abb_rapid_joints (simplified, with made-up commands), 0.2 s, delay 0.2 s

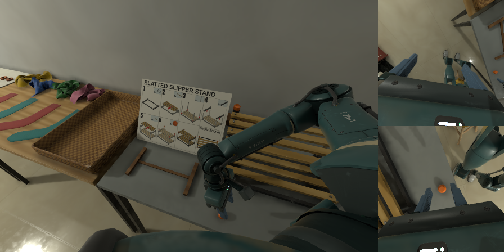R joints 76 53 -112 129 -104 84 44, 235 -229 885, -29 -19 -94, -58 81 1, 46. L joints 118 68 -103 112 -76 98 -136, 399 318 1144, 0 0 -100, 0 -100 0, 110. Torso joints 472. Base. Camera 105 -36 1407, 67 -32 -67, -43 -90 0
T_ROB_R: MoveAbsJ [75.6,52.6,-112.1,128.7,-103.7,84.4,43.8], v10, fine, tool0;
T_ROB_R: g_MoveTo 45.6;
T_ROB_L: MoveAbsJ [117.6,67.9,-103.0,111.7,-75.8,98.0,-136.3], v10, fine, tool0;
T_ROB_L: g_MoveTo 110.0;
Set_torso [472.3];
Set_base [0.0,0.0,0.0];

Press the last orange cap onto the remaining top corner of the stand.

T_ROB_R: MoveAbsJ [71.8,50.0,-113.3,123.1,-107.0,81.4,42.1], v150, fine, tool0;
Set_base [-0.1,-0.2,0.0];
